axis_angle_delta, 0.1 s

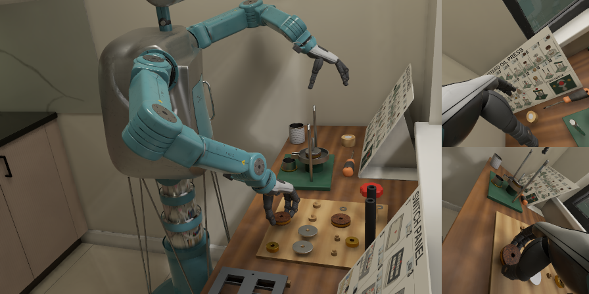R 358 -296 38, 0 0 -100, 73 68 0, 42, tips 15 18 124, 24 75 125, 7 76 125. L 543 166 262, 0 0 -100, -100 -8 0, 96, tips 15 12 123, 24 -105 124, 6 -106 125. Base. Camera 380 -1303 680, -14 91 -39, 99 10 -12

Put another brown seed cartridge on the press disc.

right position: -0.2 1.5 1.7; rotation: 0.00 0.00 -1.00 0.5; gripper: 2.7; thumb: 0.1 1.5 -0.2; index: -0.1 -0.8 -0.1; middle: 0.0 -0.7 -0.2
left position: 0.0 0.0 0.0
base: 0.0 0.0 0.0
